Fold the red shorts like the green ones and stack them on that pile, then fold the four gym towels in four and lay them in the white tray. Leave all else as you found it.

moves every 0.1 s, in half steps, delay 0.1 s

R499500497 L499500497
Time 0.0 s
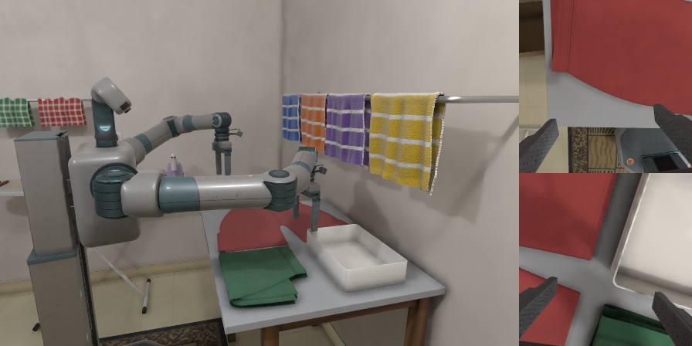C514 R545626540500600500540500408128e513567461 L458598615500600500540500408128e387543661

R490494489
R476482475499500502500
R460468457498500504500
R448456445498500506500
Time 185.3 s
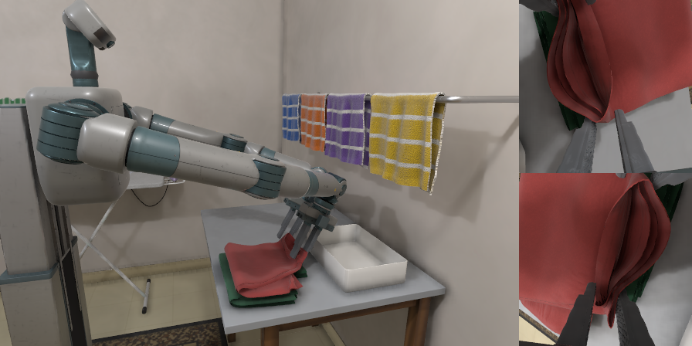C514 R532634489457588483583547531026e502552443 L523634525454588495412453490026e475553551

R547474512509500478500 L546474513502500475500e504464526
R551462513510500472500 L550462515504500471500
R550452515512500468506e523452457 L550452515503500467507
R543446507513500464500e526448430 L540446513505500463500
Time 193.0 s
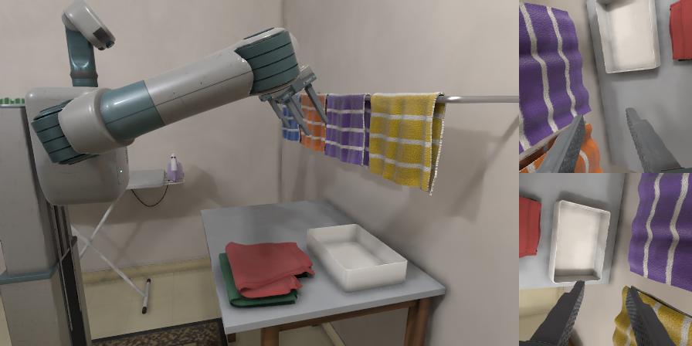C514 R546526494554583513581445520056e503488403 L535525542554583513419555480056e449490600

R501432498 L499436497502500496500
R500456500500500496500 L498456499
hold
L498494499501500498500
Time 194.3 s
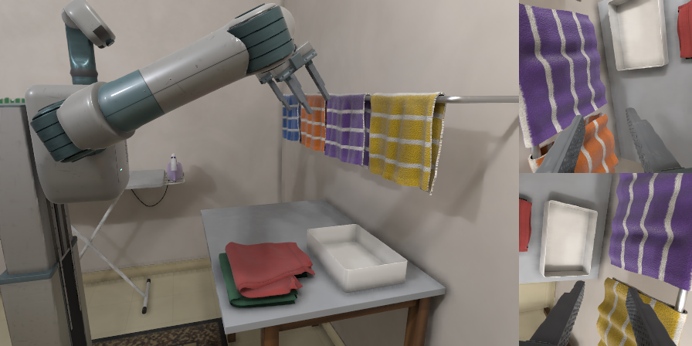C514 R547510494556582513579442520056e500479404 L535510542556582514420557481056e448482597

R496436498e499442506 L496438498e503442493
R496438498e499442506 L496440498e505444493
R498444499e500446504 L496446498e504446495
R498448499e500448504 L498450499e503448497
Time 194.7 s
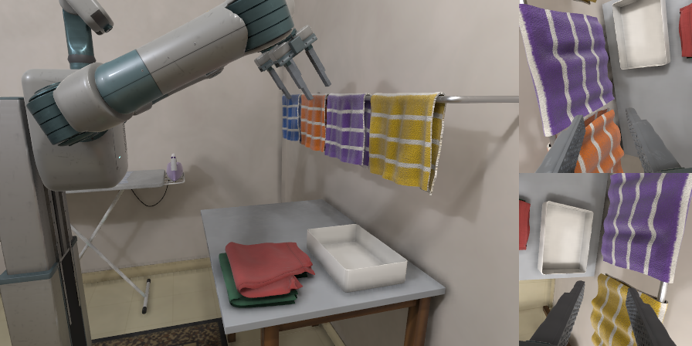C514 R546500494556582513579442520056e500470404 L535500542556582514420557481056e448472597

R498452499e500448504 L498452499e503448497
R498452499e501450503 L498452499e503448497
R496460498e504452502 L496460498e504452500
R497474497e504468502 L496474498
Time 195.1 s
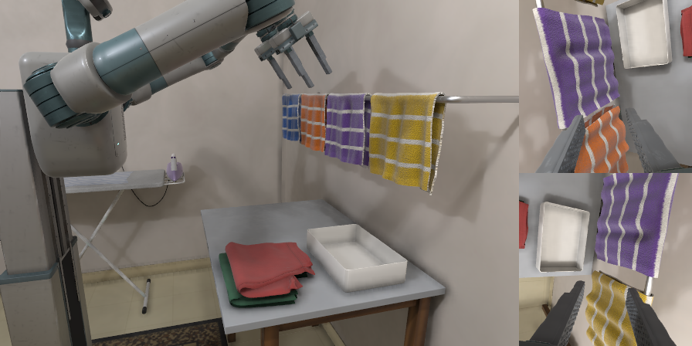C514 R547491495556582513579442520056e500461404 L535491542556582514420557481056e448463597

hold
hold
R498502499
hold
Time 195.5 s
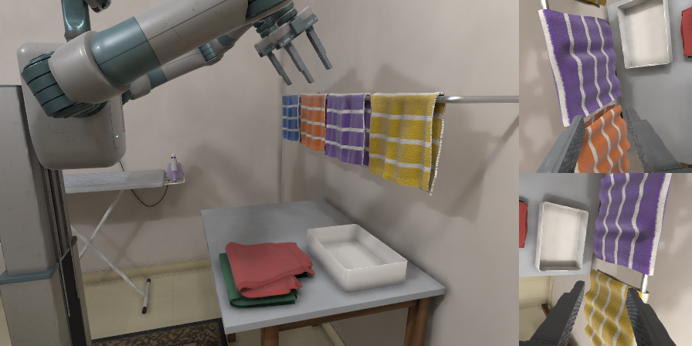C514 R547489494556582513579442520056e500457403 L535489542556582514420557481056e448459598

hold
hold
B502501500
B509503499
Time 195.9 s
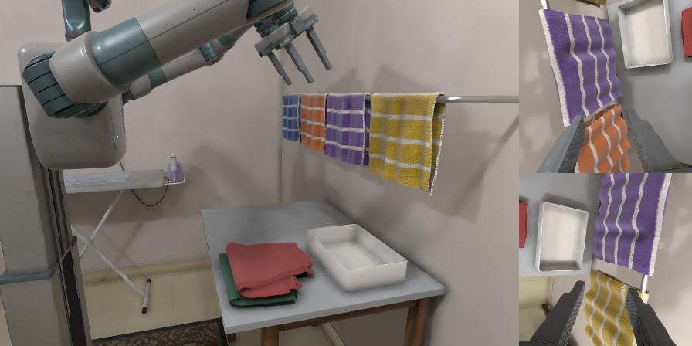C514 R546489494556582513579442520056e500457403 L535489542556582514420557481056e448459598

B520507499
B531511498
B536513498
B535513498
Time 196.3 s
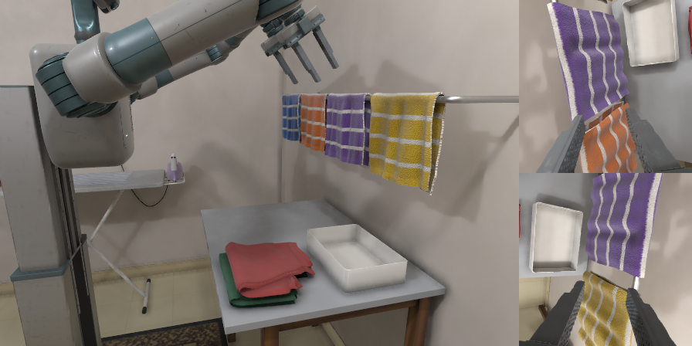C514 R554489498557581513579442519056e507457408 L543488546556582514420558481056e456460602

B529511499
B519507499
hold
hold
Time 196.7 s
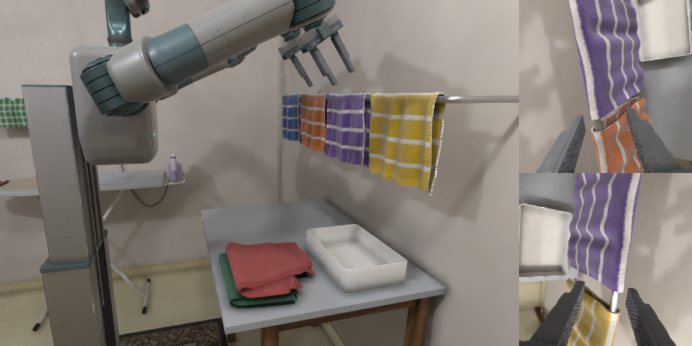C514 R566490507556582512580443519056e518457414 L555490555555582513420557481056e467459609

hold
hold
hold
hold
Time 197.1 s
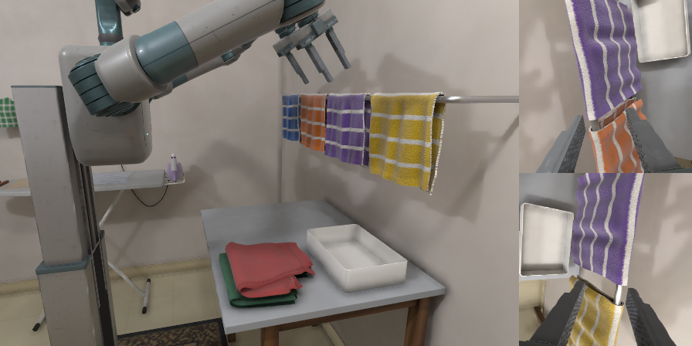C514 R563488504557581513579442519056e517457414 L552488551556582513420558482056e467459609

hold
hold
hold
hold
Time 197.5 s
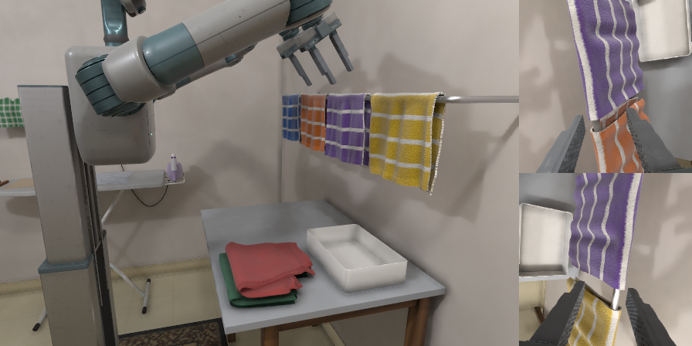C514 R565489505556582513579442519056e518457414 L554489553556582513420557481056e467459609

hold
hold
R517506505498500504500 L517506507498500504500
R533506510499500508500 L529508513499500508500
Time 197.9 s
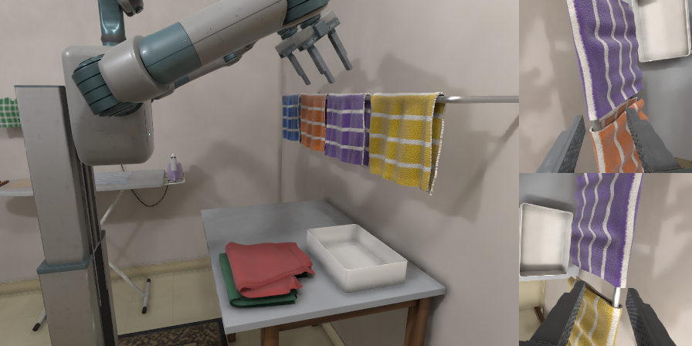C514 R564489505556582513579442519056e518457414 L553489553556582513420557482056e467459609

R546510513497500512500 L540512517498500510500
R555516515497500512500 L549518519497498512500
R556526516498500514500 L550526519496498514500
R554534517498498514497 L550534519496498515497
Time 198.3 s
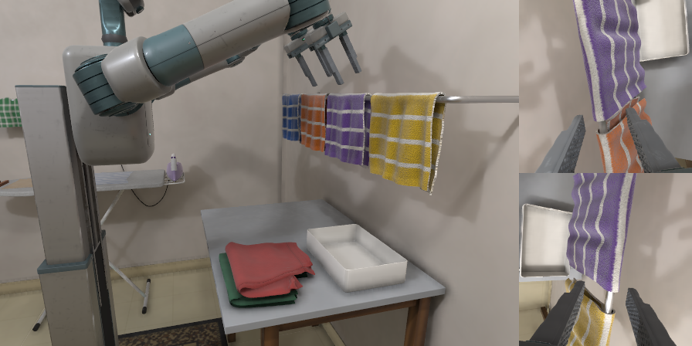C514 R573491507551585512583448520056e519458419 L561491556550586512417552480056e470461606

R550540515498498514500 L546542515496500514500
R545546513498500510500 L542546514498500510500
R537552509498500506500 L533554510499500506500
R530558506498500504497 L527558507498500504497
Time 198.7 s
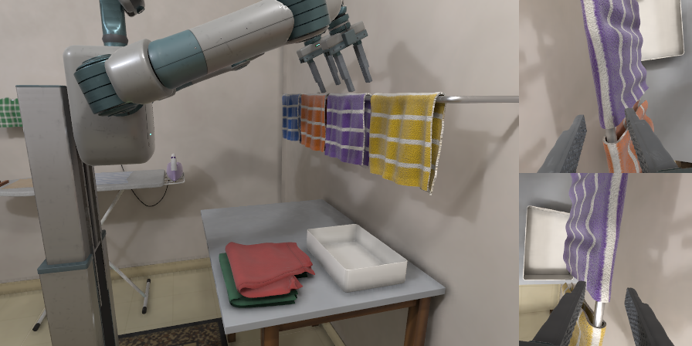C514 R582498510543590511587456521053e521463426 L570498558543590510413544479053e475464601

R522558505499500502500e507526518 L520556504499500502500e517526490
R514554502499500502500 L514550502499500502500e515522491
R506536501 L507534499e510512491
R501518498
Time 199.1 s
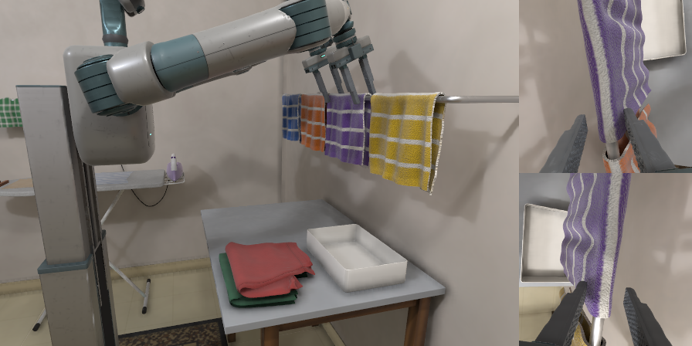C514 R586507511541591510588458522050e522467429 L573507560541591510412542479050e478469600

hold
L496500498
hold
hold
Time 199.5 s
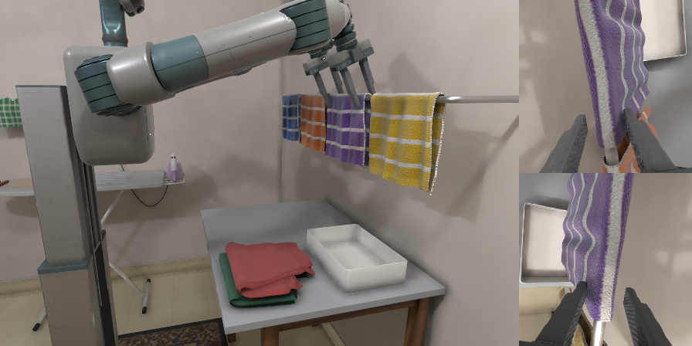C514 R586509511541591510588458522050e523468429 L574509559541591510412542479050e478470600

R498502499500500500497 L498502499500500500497
hold
L496500498500500500497
R496500498500500500497 L496500498
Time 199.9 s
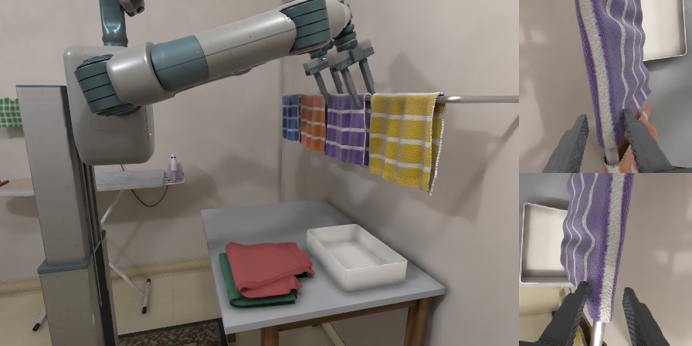C514 R586509511541591510588458522047e523468429 L574509559541591510412542479044e478470600

L496500498500500500497
R496500498500500500497 L496500498
L496500498500500500497
R496500498500500500497
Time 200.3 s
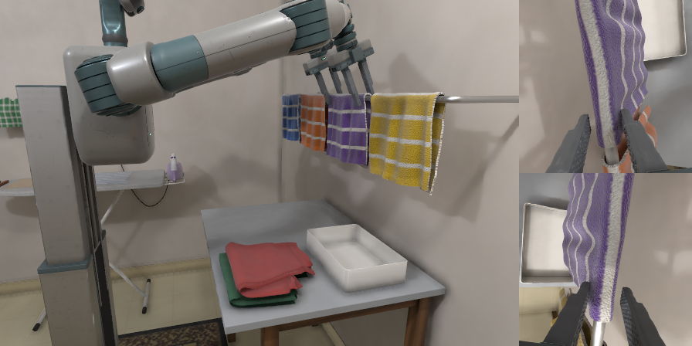C514 R586509511541591510588458522041e523468429 L574509559541591510412542479038e478470600

L496500498501500498497
R496500498500500500497
L496500498500500500497
R496500498500500500497
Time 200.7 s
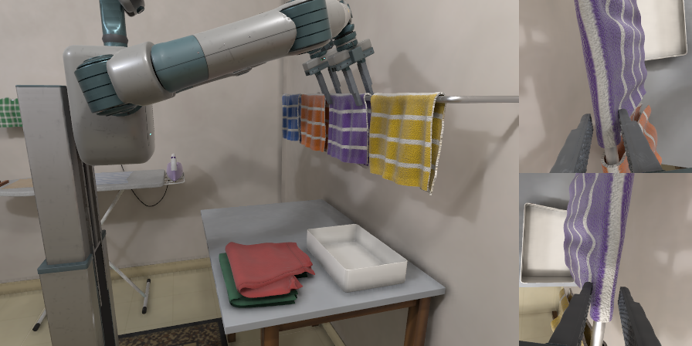C514 R586509511541591510588458522035e523468429 L574509559541591510412542479035e478470600

L498502499500500500497
R499502497500500500497
L496502498500500500497
R498502499500500500497 L496500498
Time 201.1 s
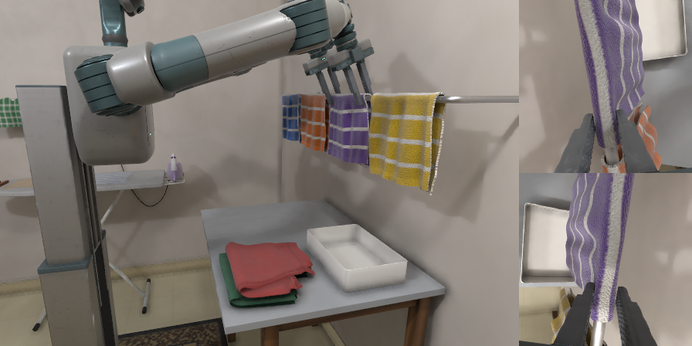C514 R586509511541591510588458522029e523468429 L574509560541591510412542479026e478470600

L498500499500500500497
R498500499501500498497 L499500497
L499500497500500500497
R499500497501500498497
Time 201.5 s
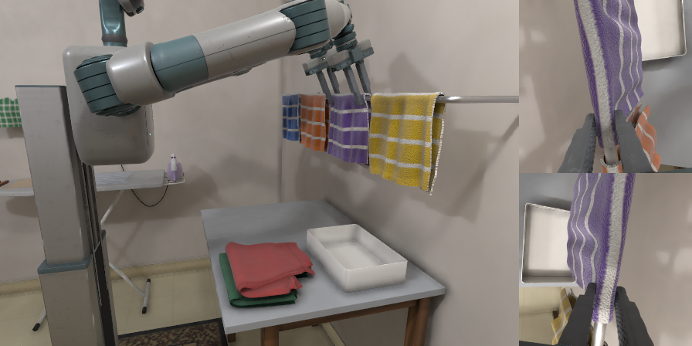C514 R586509511541591510588458522025e523469429 L573509559541591510412542479023e478470600

L499500497501500498497
R501500498500500500497
hold
L498500499500500500500
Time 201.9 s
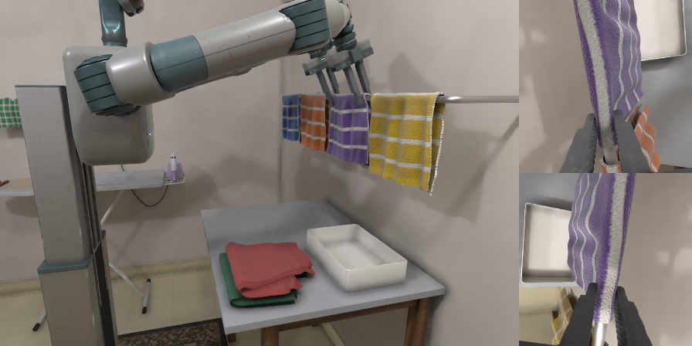C514 R586509511541591510588458522023e523469429 L573509559541591510412542479022e478470600

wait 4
R501498498 L499498497
R499496497 L499496497
R497492497503502499500 L497494497
R497490497 L494492498
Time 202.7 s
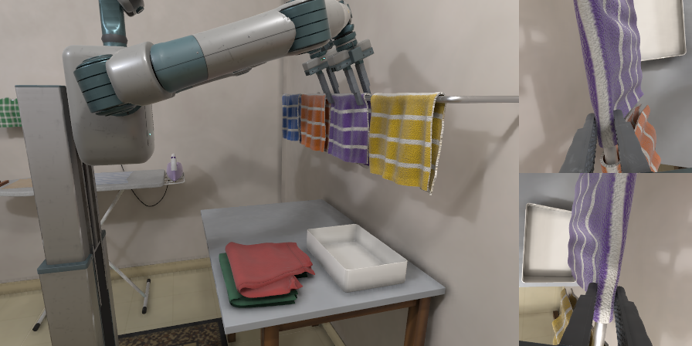C514 R586509511540591510588458522023e523469429 L573509559541591510412542478022e478470600

R495488496 L494490498
R495486496502500496500 L494488498
R493486497 L494486498
R493486497 L493486497
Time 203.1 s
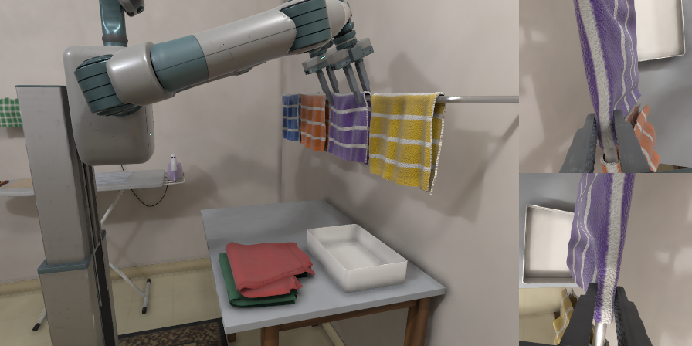C514 R585508510541591510588458521023e522468428 L573508559540591510412542479022e478469600

R493486497 L493486497
R493486495 L494488498
R493486495 L494488498
R493486495 L493486497
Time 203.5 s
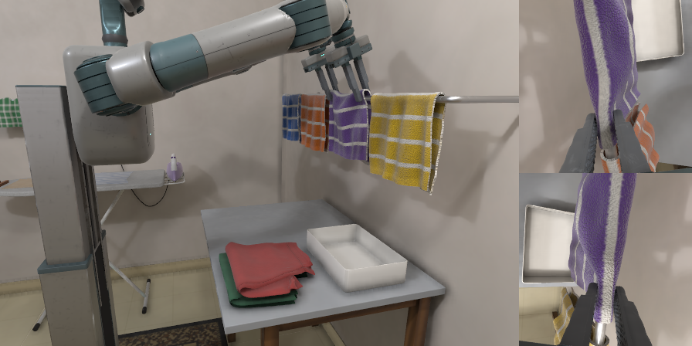C514 R585506510541590510588457521022e522467428 L572506559540591510412542479022e478468600

R493484497 L493484497
R493486497 L493486497
R494490498500500500497 L494490498501500498497
R494494498 L494494498
